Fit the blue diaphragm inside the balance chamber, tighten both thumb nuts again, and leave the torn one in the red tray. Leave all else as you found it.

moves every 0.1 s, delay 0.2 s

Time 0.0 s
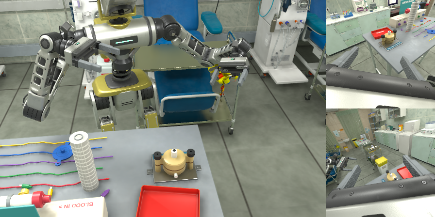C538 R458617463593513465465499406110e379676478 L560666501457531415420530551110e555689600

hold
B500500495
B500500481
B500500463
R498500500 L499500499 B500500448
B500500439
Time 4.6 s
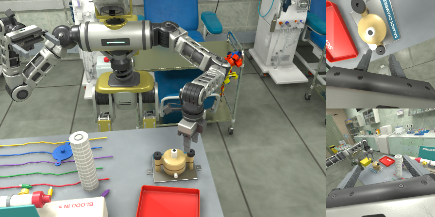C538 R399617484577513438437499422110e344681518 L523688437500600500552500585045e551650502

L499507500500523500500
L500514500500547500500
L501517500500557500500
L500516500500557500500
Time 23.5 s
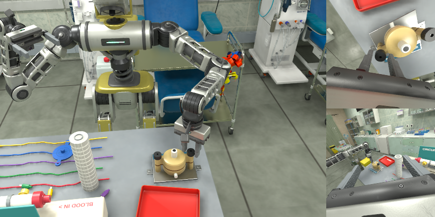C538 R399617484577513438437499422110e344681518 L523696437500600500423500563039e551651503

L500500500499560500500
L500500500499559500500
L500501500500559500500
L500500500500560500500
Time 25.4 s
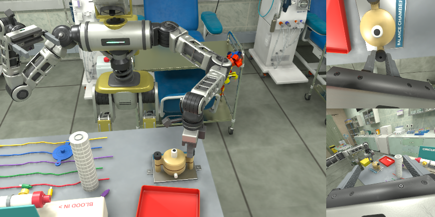C538 R399617484577513438437499422110e344681518 L523696437500600500503500600026e552650503

L500500500500444500500e498508500
L500500500500444500500
L500500500500445500500
L500500500500445500500
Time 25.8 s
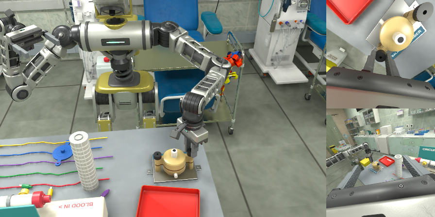C538 R399618484577513438437499422110e344681518 L523696437500600500429500571026e551652503

L499500500500445500500
L499500500500445500500
L499500500500445501500
L500500500500444501500
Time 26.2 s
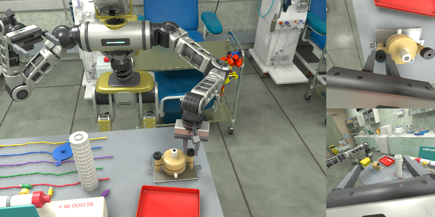C538 R399617484577513438437499422110e344681518 L523696437500600500400500507026e551653503

L500500500500444500500
L500500500500445500500
L500500500500445500500
L500499500500445500500
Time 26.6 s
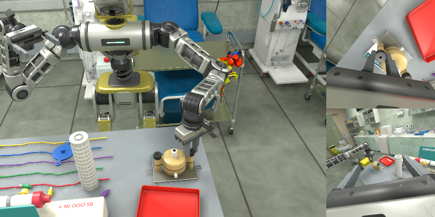C538 R399617484577513438437499422110e344681518 L523696437500600500434500425026e550656503

L500499500500445500500
L500499500500444501500
L499499500500443501500
L500497500501443500500
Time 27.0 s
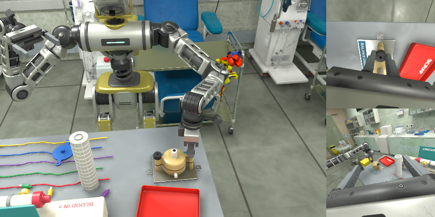C538 R399617484577513438437499422110e344681518 L523696437500600499499499400026e550657503

L500497500501447500500
L500499500500467500500
L500500500500488500500
L500500500500498500500
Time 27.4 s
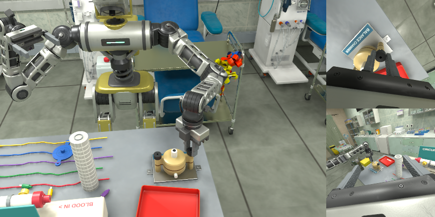C538 R399617484577513438437499422110e344681518 L523695437500600500577500436026e548659502

hold
L500499500500502500500
L500493502500510500500
L499488505500520500500
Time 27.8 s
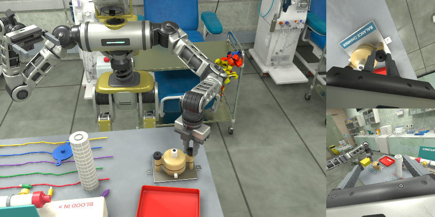C538 R399617484577513438437499422110e344681518 L523695437500600500579500439026e548659502

L497488516499535500500e516488509
L496491527500548500500e525483517
L496495534500554500500e528481521
L494498536501556500500e524486521
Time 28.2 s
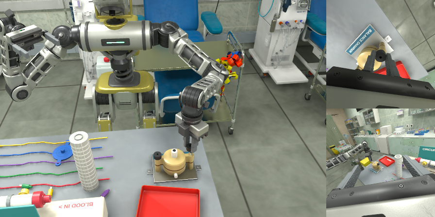C538 R399617484577513438437499422110e344681518 L522691442500600499550499413026e554654506

L494501537501557500500e520495521
L494503536501557500500
L495510534501556500500
L495517531500556500500
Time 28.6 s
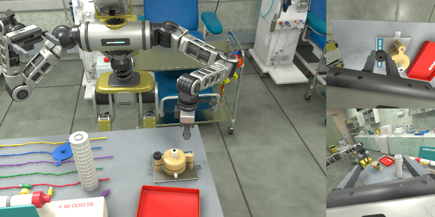C538 R399617484577513438437499422110e344681518 L520690455500600499480499402026e561651513

L496524525500557500500
L497529519500557500500
L498533512501557500500
L499534506500556500500
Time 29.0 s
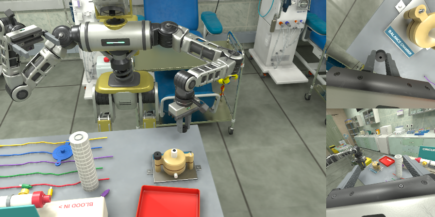C538 R399617484577513438437499422110e344681518 L518697468500600499414500449026e567652521

L499531503500556500500
L500526501500554500500
L500518500500542500500
L500511500500528500500
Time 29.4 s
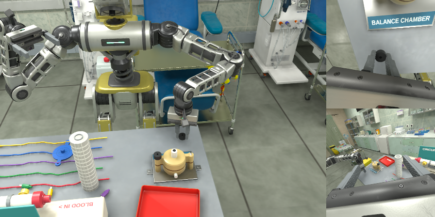C538 R399617484577513438437499422110e344681518 L517712472500600500408500539026e568657524

L500504499499515500500
hold
hold
L501502500500499500519
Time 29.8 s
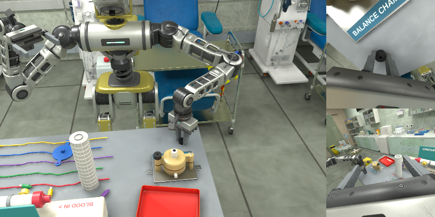C538 R398617484577513438437499422110e344681518 L517716472500600500428500570026e568657524

hold
hold
hold
L500499500500500500500
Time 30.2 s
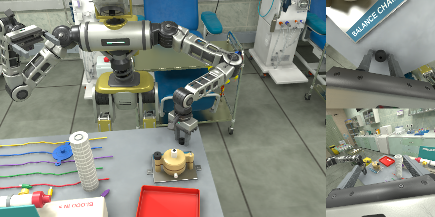C538 R399617484577513438437499422110e344681518 L517716472500600500428500570045e568657524

hold
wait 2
L500490500500509500500
L500478500500520500500
L499462498500535500500
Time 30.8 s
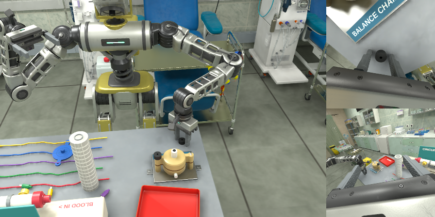C538 R399617484577513438437499422110e344681518 L517716472500600500429500571045e568657524

L496451494500547500500
L491448486500553500500
L485453477500555500500
L478468466500556500500
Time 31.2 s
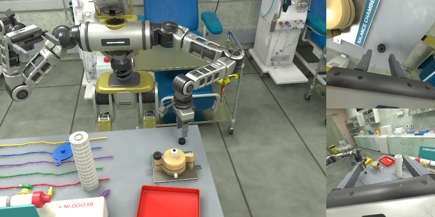C538 R399617484577513438437499422110e344681518 L516698470500600499478501597045e568652522

L472484456500555499500
L468495449500555499500
L467500447500556500500
L470507452499556500500
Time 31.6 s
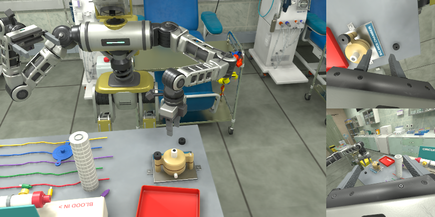C538 R399617484577514438437499422110e344681518 L504686451500600500564500577045e553647503

L476513461499555500500
L486520475499554500500
L494524489499552500500
L499520497499541500500
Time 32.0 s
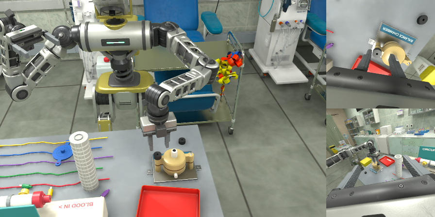C538 R399617484577513438437499422110e344681518 L494690436500600501599500516045e539646494

L501512499499528500460
L501505500499514500460
L501502500500505500460
L500501501500501500490
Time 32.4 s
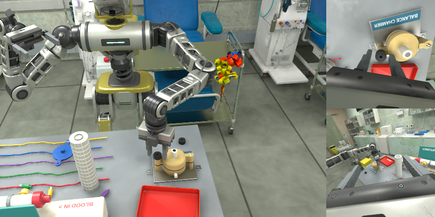C538 R399617484577513438437499422110e344681518 L494697434500600500593500463026e536648493

L500501500500500500490
L500501500500500500490
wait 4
L500501500500475500500
L500501500500451500500
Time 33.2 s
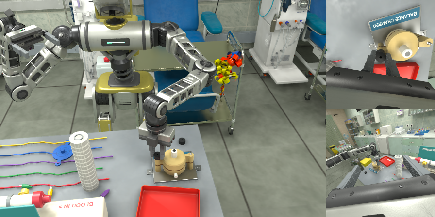C538 R399617484577513438437499422110e344681518 L494697434500600500592500462026e536648493

L500501500500440500500
L500501501500440500500
L500501500500440500500
L500501500500440501500
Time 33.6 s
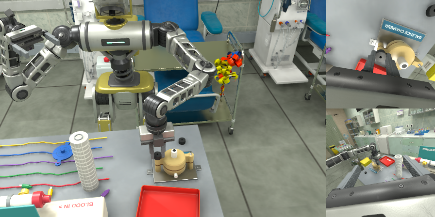C538 R399617484577513438437499422110e344681518 L494697434500600500592500539026e536649493

L500500500500440501500
L500500500500439501500
L500500500500440501500
L500500500500440501500
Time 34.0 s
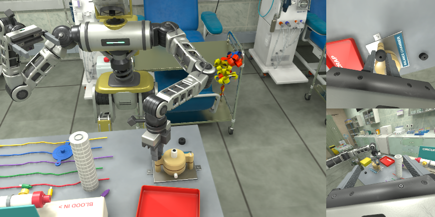C538 R399617484577513438437499422110e344681518 L494697434500600500528500596026e536650493

L500500500500440501500
L500500500500440500500
L500500500500440500500
L500500500500440500500
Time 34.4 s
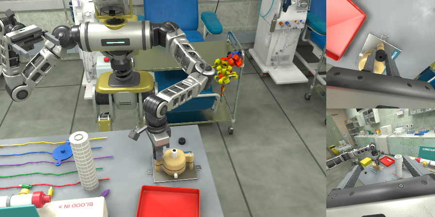C538 R399617484577513438437499422110e344681518 L494697434500600500453500588026e535651493

L500500500500440500500
L500500500500440500500e497509501
L500500500500440500500
L500500500500440500500
